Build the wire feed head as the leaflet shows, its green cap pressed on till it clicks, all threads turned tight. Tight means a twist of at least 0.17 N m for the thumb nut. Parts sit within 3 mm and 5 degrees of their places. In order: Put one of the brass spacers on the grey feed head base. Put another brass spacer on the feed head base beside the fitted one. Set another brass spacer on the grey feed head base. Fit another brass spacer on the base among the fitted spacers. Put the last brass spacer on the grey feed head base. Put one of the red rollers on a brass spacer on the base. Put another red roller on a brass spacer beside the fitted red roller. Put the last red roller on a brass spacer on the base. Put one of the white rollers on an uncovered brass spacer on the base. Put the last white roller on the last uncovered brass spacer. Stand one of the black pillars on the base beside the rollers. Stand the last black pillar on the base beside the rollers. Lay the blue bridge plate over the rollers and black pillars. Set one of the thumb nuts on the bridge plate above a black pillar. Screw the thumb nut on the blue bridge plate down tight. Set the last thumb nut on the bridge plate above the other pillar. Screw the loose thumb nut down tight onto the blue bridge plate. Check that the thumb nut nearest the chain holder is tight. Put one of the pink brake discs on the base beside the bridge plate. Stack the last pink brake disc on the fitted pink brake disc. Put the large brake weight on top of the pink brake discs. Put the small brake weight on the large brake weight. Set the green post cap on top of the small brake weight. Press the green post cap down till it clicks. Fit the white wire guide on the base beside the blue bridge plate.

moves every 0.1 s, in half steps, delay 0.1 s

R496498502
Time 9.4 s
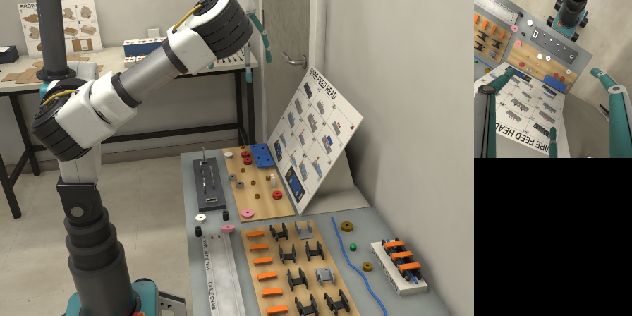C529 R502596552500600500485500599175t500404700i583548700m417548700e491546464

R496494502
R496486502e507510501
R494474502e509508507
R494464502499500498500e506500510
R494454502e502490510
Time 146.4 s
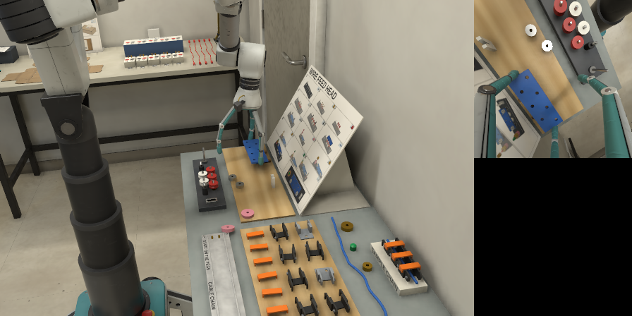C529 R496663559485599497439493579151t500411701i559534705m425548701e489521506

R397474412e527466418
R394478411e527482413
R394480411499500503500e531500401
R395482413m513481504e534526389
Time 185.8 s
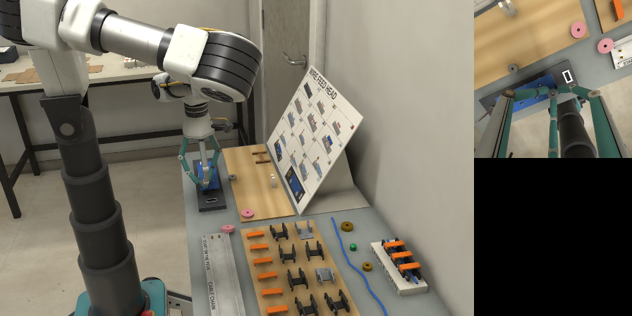C529 R471663514500600500421500438020t500484700i515508700m487509700e494556433

R498498501500634500500t500509497
R498498501500634500500i489494496e473546476
R499498503498634501500m510491496
R499498503498634501500
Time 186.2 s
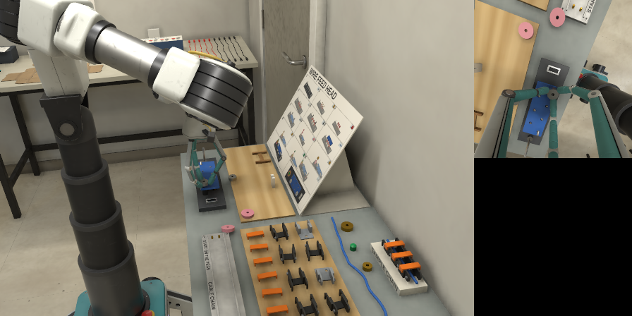C529 R471663514499600500401499515019t500484699i514508699m487509700e489566428

R498498501500634500500
R498498501499634498500
R498498501499636498500
R498498501500636500500
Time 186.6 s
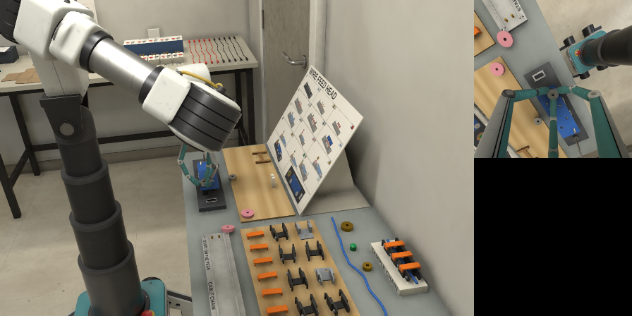C529 R471663514499600500444499583019t500484699i514508699m487509700e484575425

R498498501500634500500
R498498501500634500500e465544488
R498498501500634500500
R498498501500634500500m509490495
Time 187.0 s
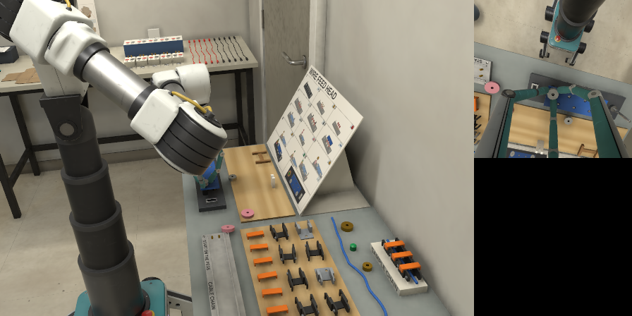C529 R471663514500600501532499595019t500484699i514508699m487509700e476586423

R498498501500634500500
R496498502499634498500
R496498502497634499500e455548501
R496498502498636501500
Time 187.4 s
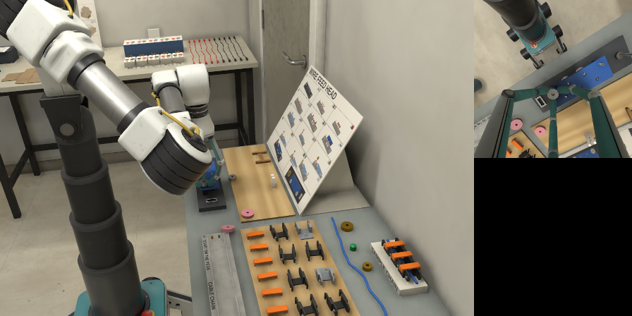C529 R471663514500600501586500550019t500484699i514508699m487508699e470593423

R498498501500636500500t500510497i488493496m511489496
R498498501499634498500t500509497i489494496m509490496
R496498502499630498500i489493496m510490496e448548510
R496498502499618498500i489494496m509490496
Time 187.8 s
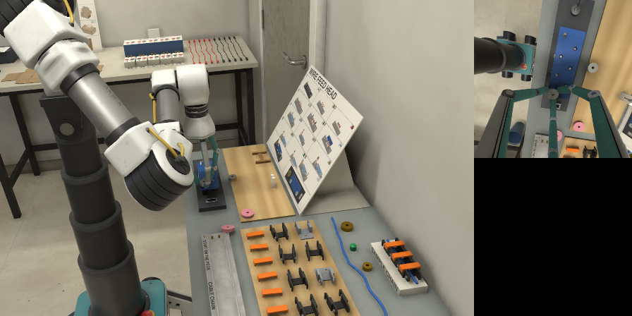C529 R471663514500600500596500471019t500484699i514508699m487508699e461603424

R496498502500582500500t500510497i488493496m510489496
R498498501500542500500
hold
Rt500509497i489494496m509491496
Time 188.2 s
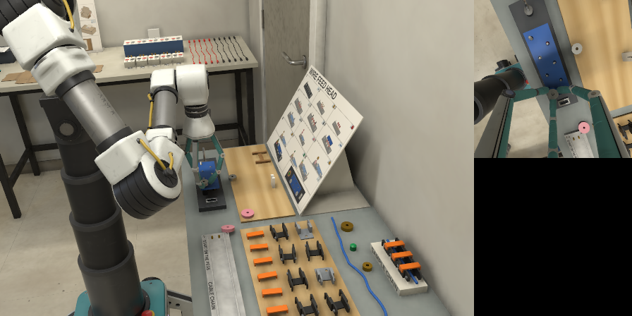C529 R471663514500600500573500432019t500484699i514508699m487508699e454609426

Ri490494496
Rt500507498i492496497m507493497
R497498503499494498500t500503499i497498499m502498499
R497498503500482500500t500499500i501500500m499500500
R497498503500446500500t500499500i501501500m499501500
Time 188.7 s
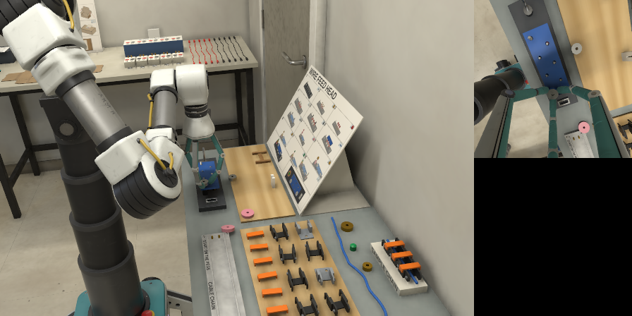C529 R471663514500600500574500433020t500483699i514508699m486508700e454609426

R496498502500406500500t500498500i502501500m499501500
R498498501500380500500t500497500i502500500m498501500e556446479
R498498501500370500500t500496500i503501500m497502500
R501498502500368500500t500498500
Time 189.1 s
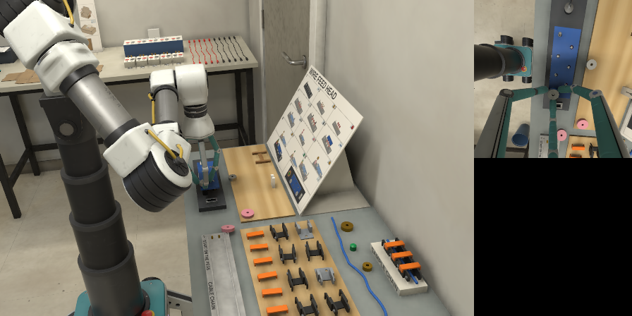C529 R471663514500600500598500482026t500480699i517510700m484509700e460604425

R499498503500366500500t500499500m498501500
R499498503500368500500
R498498501500368500500e546442492
R498498501500368500500
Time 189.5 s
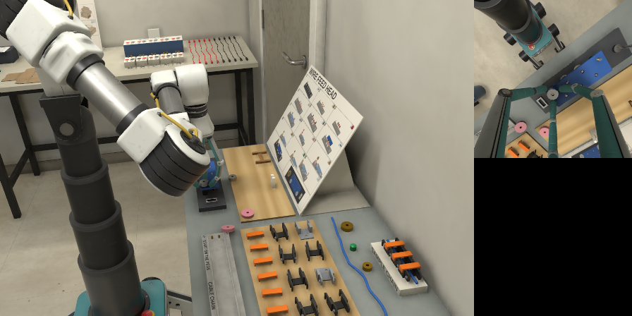C529 R471663514501600501574499567030t500479699i519511700m481511700e471592423

R498498501498366501500
R498498501498366501500
R499498503498366501500
R499498503501368502500
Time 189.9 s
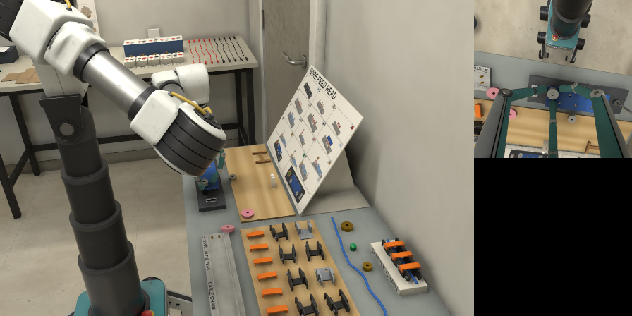C529 R471663514500600500512500599030t500479699i519511700m481511700e477585423

R497498503501368502500e536444505
R496498502500368500500
R498496501500366500500
R498498501500366500500
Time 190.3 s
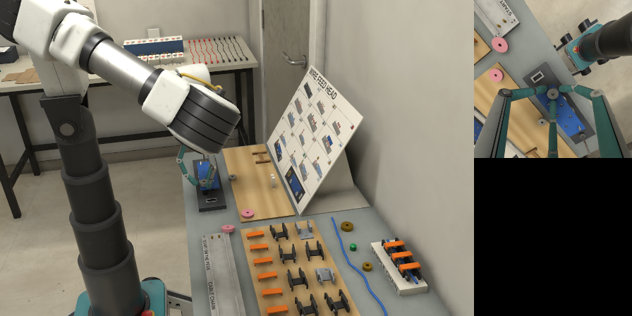C529 R471663514500600501437499577030t500479699i519511700m481511700e483576425

R499498503500366500500
R497498503500368500500
R498498501500368500500e529440518
R496498502500368500500
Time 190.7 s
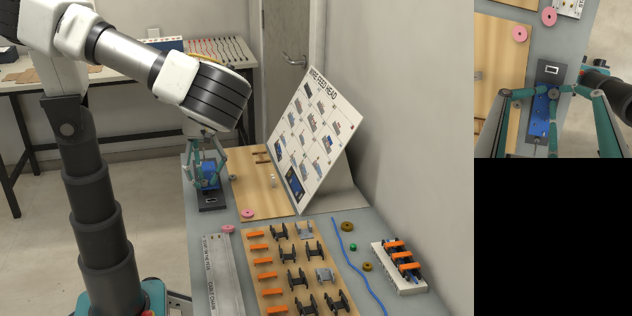C529 R471663514499600500400499497030t500479699i519511700m481511700e490565429

R498498501500366500500
R498498501499366498500
R498498501499366498500
R498498501500368500500e519448525
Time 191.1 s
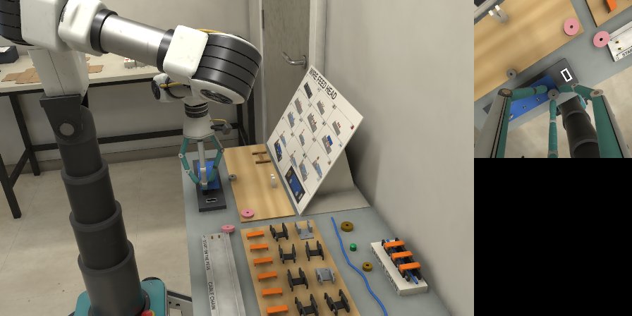C529 R471663514500600500426500432030t500479699i519511700m481511700e493557433

R498496501500374500500e509470511
R498496501500412500500
R496498502
R498498501500486500500
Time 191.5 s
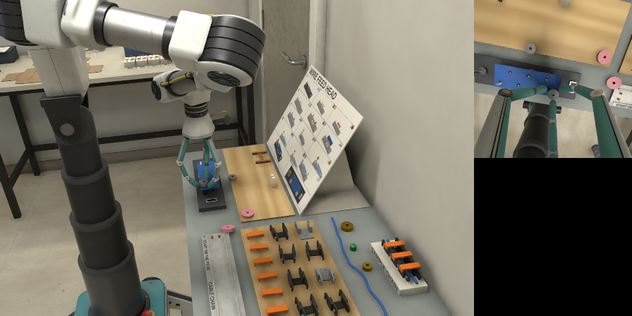C529 R471663514500600500484500401030t500479699i519511700m481511700e496551436

hold
hold
R496498502500506500500t500502500i497498500m503498500
R496498502500518500500t500505500i495497500m505497500
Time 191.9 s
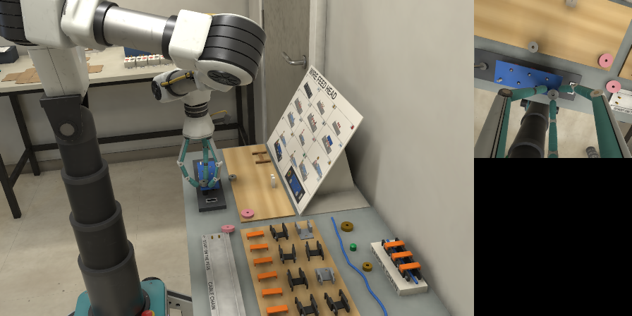C529 R471663514500600500487500401030t500479699i519511700m481511700e496550436

R496500502500556500500
R499500503500594500500t500505500i495497500m505497500
R498498501500622500500t500501500i499500499m501499499
R498498501500630500500t500504498i492497497m506496497
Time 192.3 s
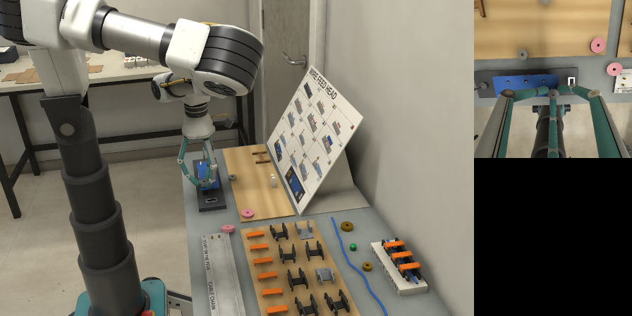C529 R471663514500600500443500418021t500483700i516507700m486509700e494557433

R498498501500634500500t500508497i486495495m512492495
R499498503498634501500t500512496i482493494m516489494
R497498503498634501500i482494494
R497498503500634500500
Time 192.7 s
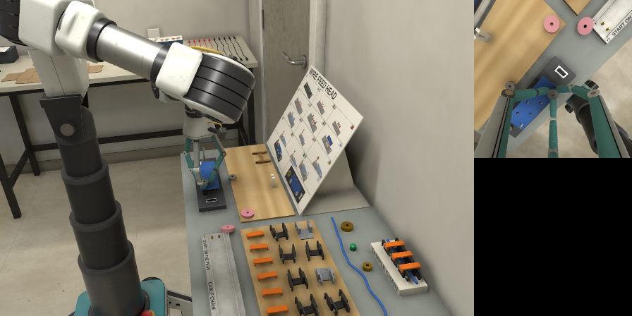C529 R471663514499600500403499476018t500485699i515506699m487508699e490564429

R497498503499634498500
R497498503499634498500i482495494
R497498503500634500500
R499498503500634500500
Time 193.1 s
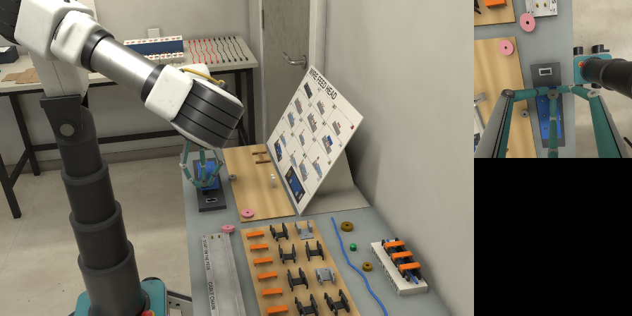C529 R471663514499600500416500554018t500485699i514506699m487508699e485574426

R499498503500636500500
R499498503499636498500
R499498503499634498500
R499498503499634498500i482496494m515489494e461544490
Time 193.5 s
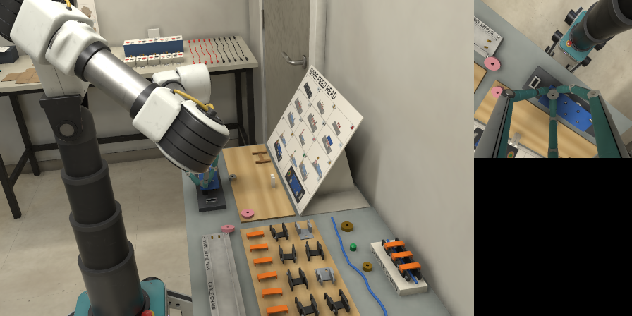C529 R471663514500600500493500600018t500485699i514506699m486508699e476586423

R499498503500634500500
R499498503500634500500
R499498503500634500500
R499498503499634498500
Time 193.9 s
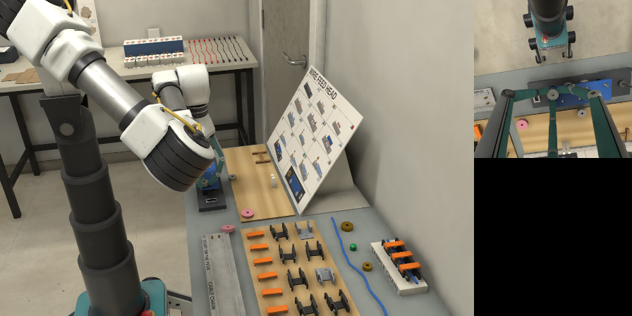C529 R471663514500600501560500580018t500484699i514507699m486507699e471592423

R499498503499636498500e451548503
R498498501499636498500
R498498501500634500500
R498498501500634500500
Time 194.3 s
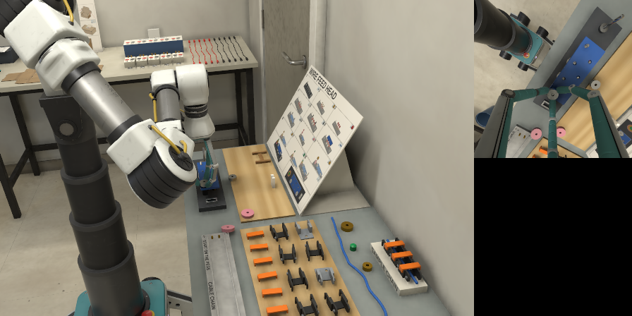C529 R471663514500600500599500510018t500484699i513507699m485507700e462601424

R498498501500632500500e456538509
R498498501499622498500e472524505
R498498501499584498500
hold
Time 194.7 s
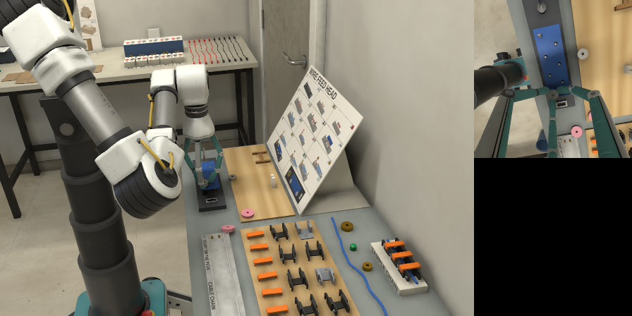C529 R471663514500600500579500438018t500485699i513507699m485507700e454609427

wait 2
R496498502500500500500
Rt500508497i487497496m512493495
R498498501500494500500t500503499i496499499m504497499
R498498501500484500500t500499500i501500500m499500500
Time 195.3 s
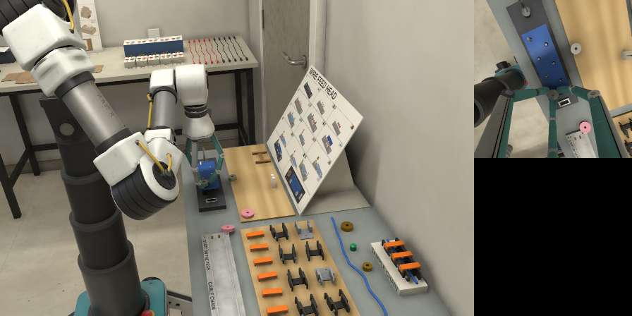C529 R471663514500600500572500430019t500485699i514507699m485508700e453610427

R498498501500448500500t500498500i501500500m499500500
R498498501500410500500t500498500i501501500m499501500e544460480
R496498502500382500500t500498500i502501500m498502500
R498498501500372500500t500497500i503502500m497502500
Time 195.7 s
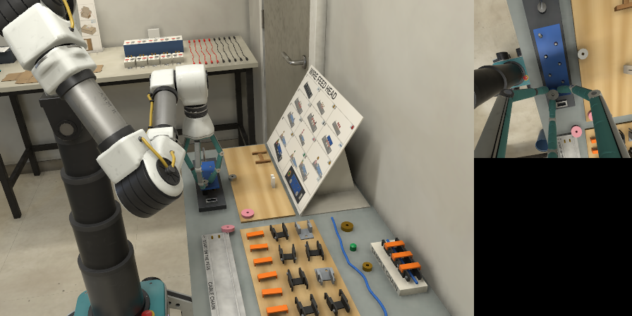C529 R471663514501600500588500452023t500482699i515508700m483508700e456607426

R496498502500370500500t500498500e553444482
R498498501500372500500i502502500m499501500
R498498501498372501500t500499501
R498498501498372501500
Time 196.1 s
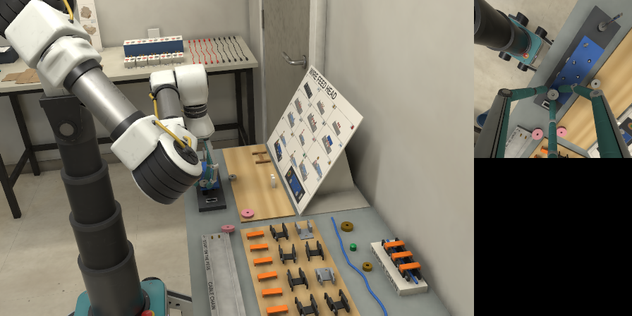C529 R471663514501600501596499528029t500479699i518510700m481510700e466597423

R498498501500370500500
R498498501501370502500e543442493
R498498501501370502500
R499498503500372500500
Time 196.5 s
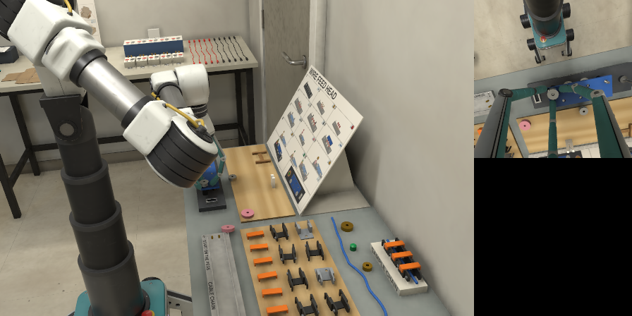C529 R471663514500600501548499588030t500478700i519511700m481510700e474589423

R498498501500372500500
R498498501500370500500
R498498501500370500500
R497498503500370500500e535446512
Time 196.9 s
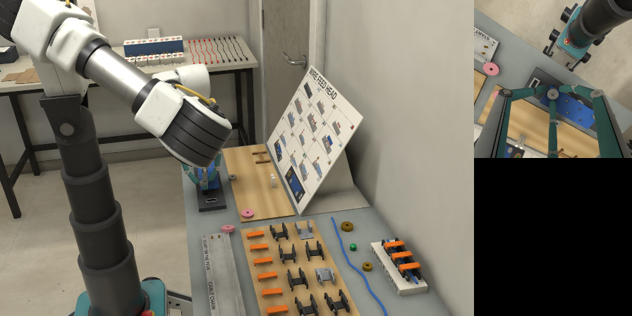C529 R471663514500600501471499596030t500478700i519511700m481510700e480580424

R499498503500370500500
R499498503500370500500
R498498501500372500500
R496498502499372498500
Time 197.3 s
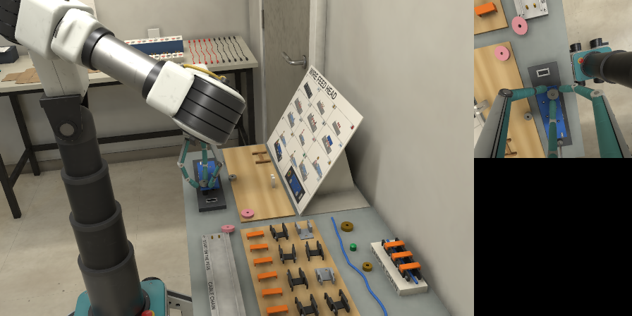C529 R471663514499600500412499547030t500478700i519511700m481510700e486571426

R496498502499370498500
R496498502500370500500
R498498501498370501500e527440524
R498498501498372501500
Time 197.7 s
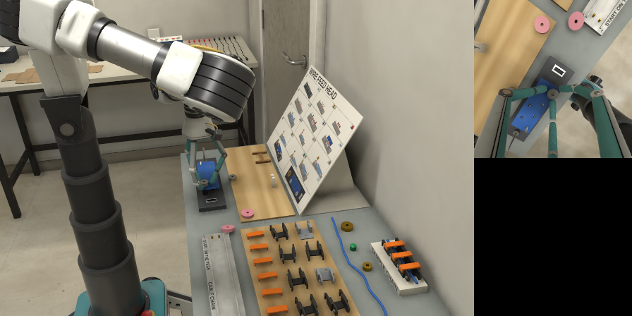C529 R471663514500600500405500470030t500478700i519511700m481510700e491563430

R499498503500370500500
R499498503500378500500
R498496501500414500500
hold
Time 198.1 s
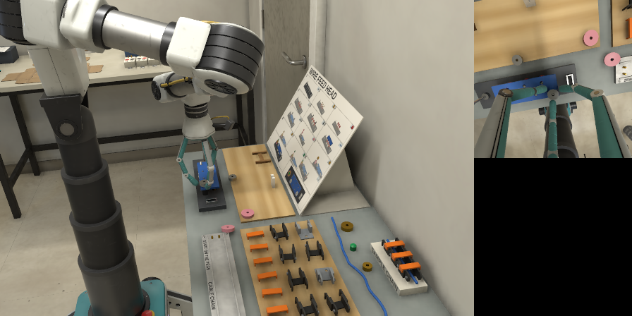C529 R471663514500600500453500412030t500478700i519511700m481510700e495552435

R496498502
hold
R496500502500500500500
Rt500504500i497498500m504499500
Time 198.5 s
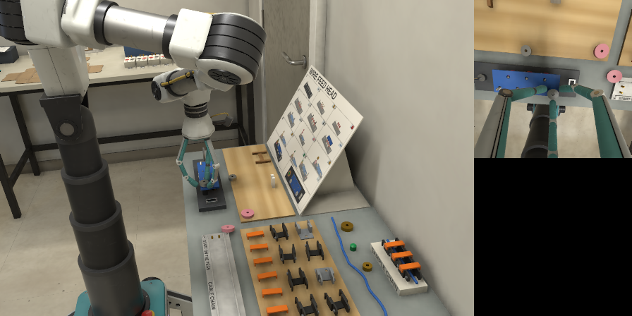C529 R471663514500600500471500404030t500478700i519511700m481510700e496550437

R498498501500506500500t500506500i495497500m506497500
R499498503500518500500t500506500
R499498503500554500500t500506500i495497500m505497500
R498498501500594500500t500505498i495497498m506496498
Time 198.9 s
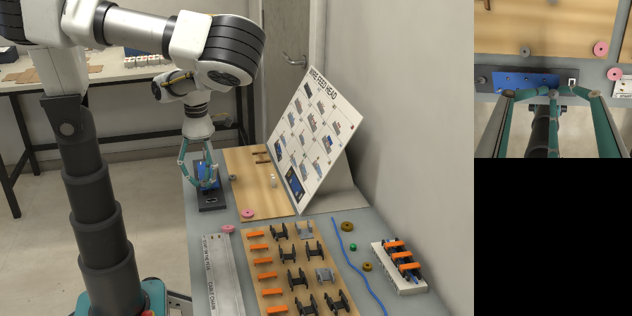C529 R471663514500600500464500407022t500483700i515509700m485509700e496551436

R498498501500622500500t500512495i484491493m516490493
R497498499500632500500t500516493i477489490m520488490
R498498501500634500500t500517494i477489491m520488491
R498498501499634498500t500519493i474488489m522487490
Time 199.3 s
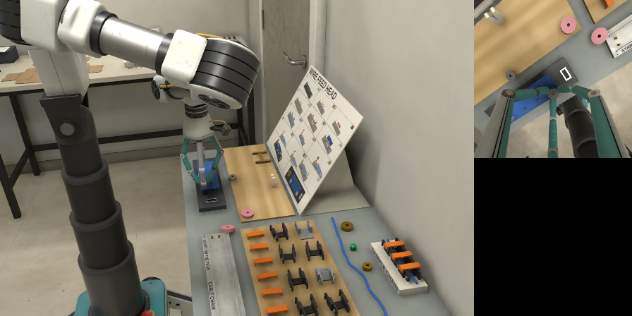C529 R471663514499600500407499462018t500485699i515507699m488507699e491561430

R497498499499634498500t500521492i471487488m524486489e472548475
R497498499500634500500t500522492i469487487m525484488
R498498501500496500500
R496498502i469490487m523482488
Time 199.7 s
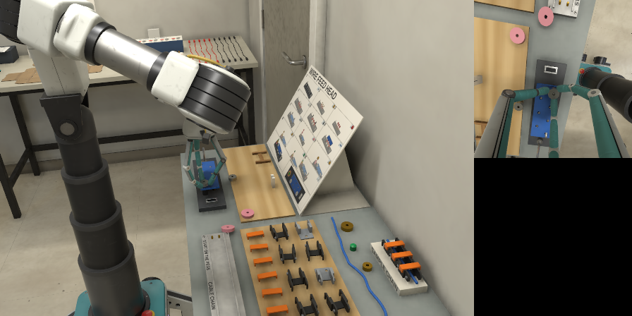C529 R471663514500600500404500528017t500485699i515504699m489510699e488568427

Ri469491487m524480487
Ri471488487m527482487
hold
Rm528485487
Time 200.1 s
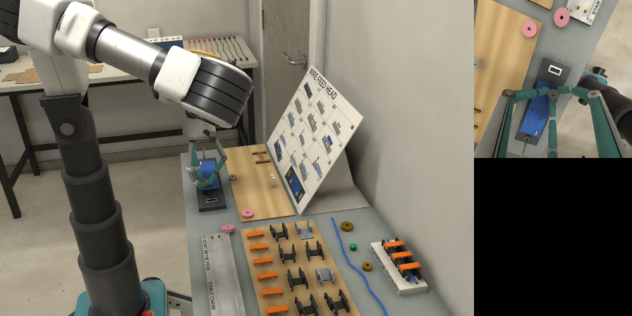C529 R471663514500600500400500500017t500485699i513508699m486507699e489566428

hold
Ri470486487m529485487
Rt500525490i467484484m532483484
R497498503500504500500
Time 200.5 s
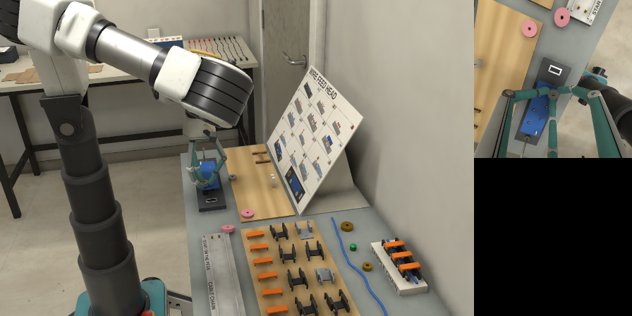C529 R471663514500600500400500500017t500485699i513508699m487507699e489566429

R497498503500510500500i466483483
R497498503500516500500m532482484
R497498503500518500500
R497498503500520500500
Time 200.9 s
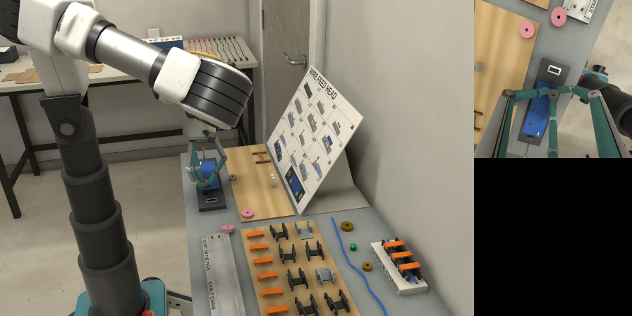C529 R471663514500600500400500507017t500486698i514507699m488508699e489567428

R496498502500522500500
R496498502500522500500i465485484
R495498504500522500500
R495498504500522500500i464487483m531479484
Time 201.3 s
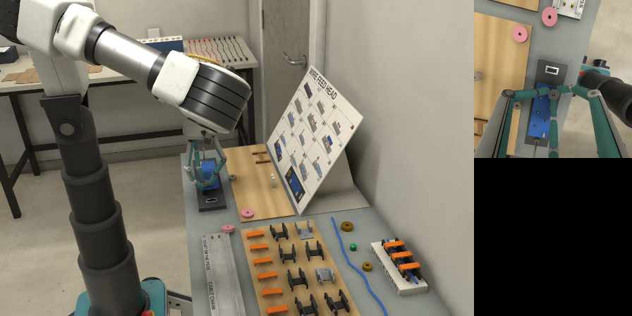C529 R471663514500600500402500520017t500486698i515506699m488509699e488568428

R495498504500522500500
R495498504500522500500
R495496504500522500500i463490483m529477484
R497496503500522500500
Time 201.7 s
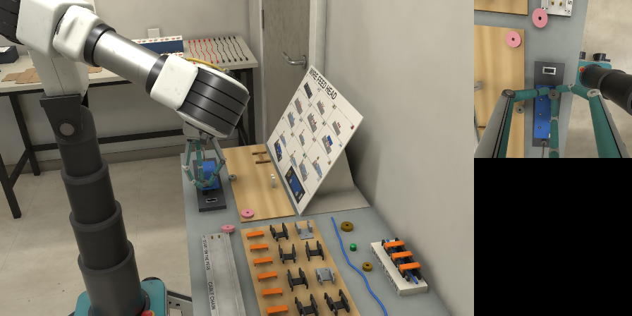C529 R471663514499600500405500531017t500486698i515504699m489510699e487569427

R495498504500522500500i462492484m528475485
R495498504499522498500
R495498504499522498500t501524491i461494483m527474484
R497496503502522499500
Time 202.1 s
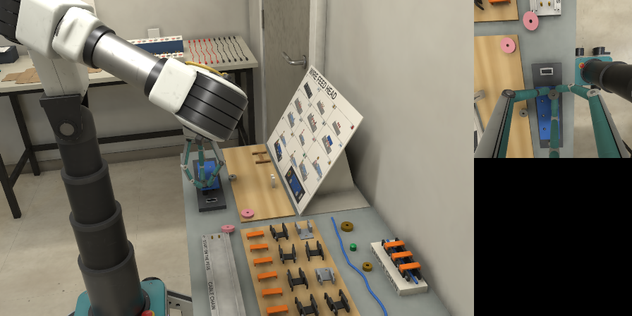C529 R471663514500600500410500543017t500486698i515503699m489511699e486571427

R497496503502518499500t501524491i460496483m526472484
hold
Rt501524491i460498483m525470484
hold
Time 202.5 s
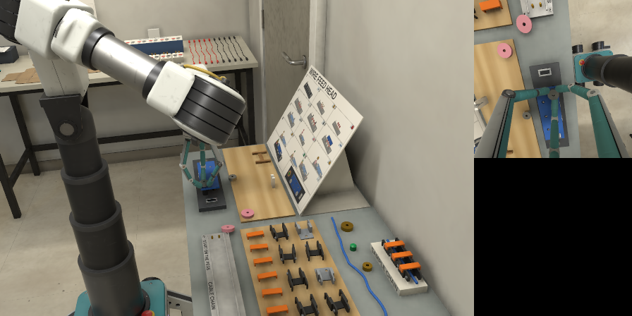C529 R471663514500600500414500550017t500486698i515504699m489511699e485572426

Rt501524491i459499483m525469484
hold
hold
R498498505500504500500t501524491i459499483m526469483
